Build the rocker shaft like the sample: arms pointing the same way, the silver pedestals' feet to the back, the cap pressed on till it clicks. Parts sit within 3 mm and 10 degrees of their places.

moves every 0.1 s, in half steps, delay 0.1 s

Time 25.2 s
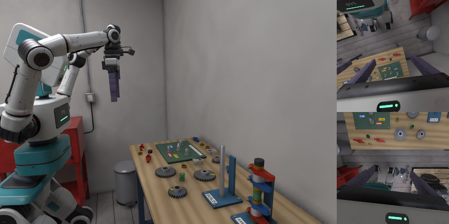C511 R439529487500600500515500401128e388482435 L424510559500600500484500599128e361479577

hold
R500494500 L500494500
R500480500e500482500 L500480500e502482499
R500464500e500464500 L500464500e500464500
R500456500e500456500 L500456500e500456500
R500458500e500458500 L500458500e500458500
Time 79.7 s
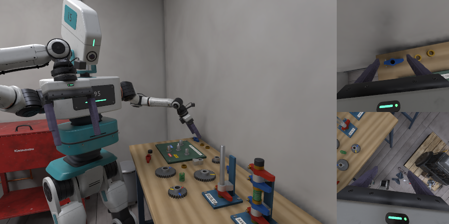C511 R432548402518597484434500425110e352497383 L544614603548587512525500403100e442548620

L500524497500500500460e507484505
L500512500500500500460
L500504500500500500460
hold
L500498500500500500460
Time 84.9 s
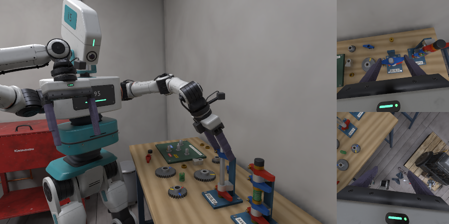C511 R432548402518597484434500425110e352497383 L549582434546587515531500405081e498518496

L500604500
L502596499
L499570498
L500542500500502500512
L500518500
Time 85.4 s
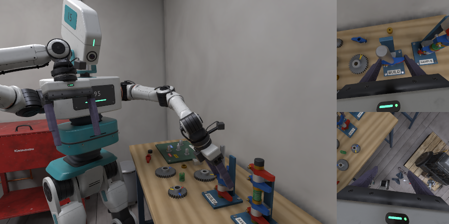C511 R432548402518597484434500425110e352497383 L549604434546587515530500405081e497529494

hold
hold
hold
hold
L500496500
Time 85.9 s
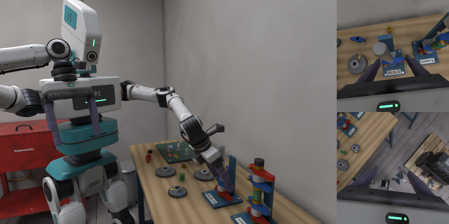C511 R432548402518597484434500425110e352497383 L549604434546587515530500405093e497530494

L500482500
L496466498
L478452492
L454446486
L429448483
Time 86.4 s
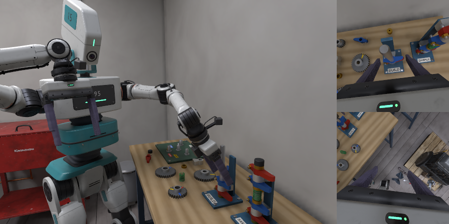C511 R432548402518597484434500425110e352497383 L544595432546587514530500405093e497524495

L418452485503506503500
L428444500512528508500
L446434516523550512517
L465438521527562514500e514450530
L477450519528566515500
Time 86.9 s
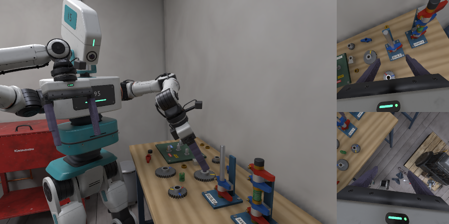C511 R432548402518597484434500425110e352497383 L527579433544589512497514401093e500511500

L484458518528568515500
L488460517527570514500
L488462517526570512500
L488462517526570512500
L488460517525570511500
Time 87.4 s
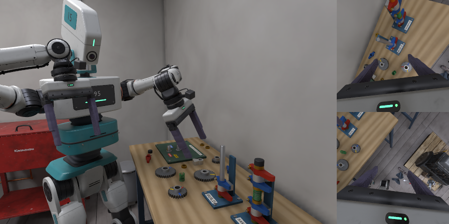C511 R432548402518597484434500425110e352497383 L523567438539592507436533431110e503504508

L490460516525570511500
L488462517523572509500
L490462519522572508500
L490460519522572508500
L490462519522572508500
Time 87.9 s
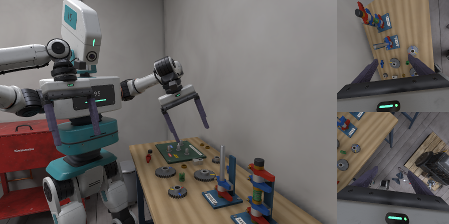C511 R432548402518597484434500425110e352497383 L521556443535594501406535495110e506499516

L488462520521572506500
L489464522519572505500
L488464523518574503500
L486466524518574503500
L485468526518572503500
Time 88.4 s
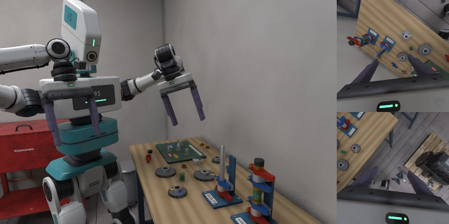C511 R432548402518597484434500425110e352497383 L517546449530595495426526562110e507496525

L485470528517572502500e504488533
L484474531516574500500e505490537
L483478532516574500500
L483482535516574500500
L481488537514574498500
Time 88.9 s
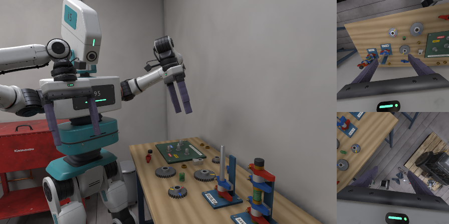C511 R432548402518597484434500425110e352497383 L513539458525596490485513598110e509495535

L481498539513574497500
L478506542513574497500
L476516546512574495500
L474526553510572497500
L470532561509554498500e505524566
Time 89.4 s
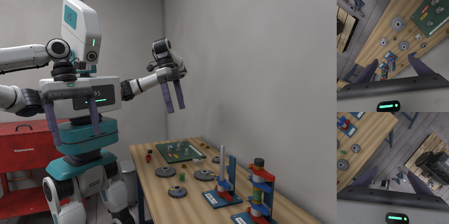C511 R432548402518597484434500425110e352497383 L506542470520597485553502585110e512501549

L471534563504534499500
L477526548502516499500
L487516529
L495506512
hold
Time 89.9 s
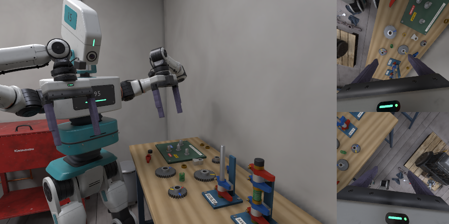C511 R432548402518597484434500425110e352497383 L501548481518597483566500575110e512505560

hold
hold
B500500504
B500500514
B500500529
B500500544
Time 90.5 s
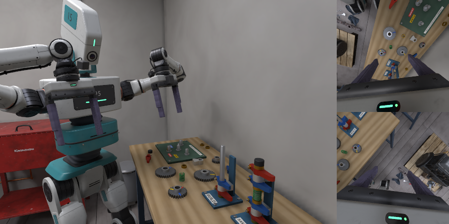C511 R437548404519597485438500422110e358497382 L502548486519597485562500578110e510505565

R501500502 L500500503 B500500556
R501500502 L500500503 B500500564
R501500502 B500500569
L501500502 B500500571
B500500568
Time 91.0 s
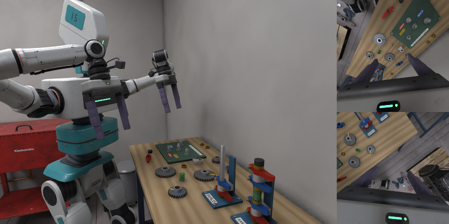C511 R461548419522597490458500409110e390497378 L504548514522597489542500591110e492505593

B500500562
B500500553
B500500541
L500500497 B500500526
R499500498 B500500511
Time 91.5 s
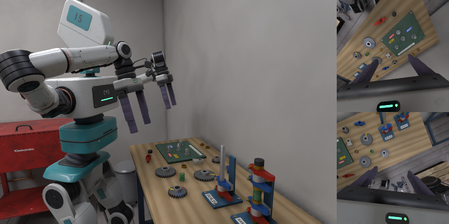C511 R476548433523597494476500403110e414497380 L502548535524597493524501597110e475505610

R497500497 L500500497
B501500500
B503500502
B504500504
B505500505
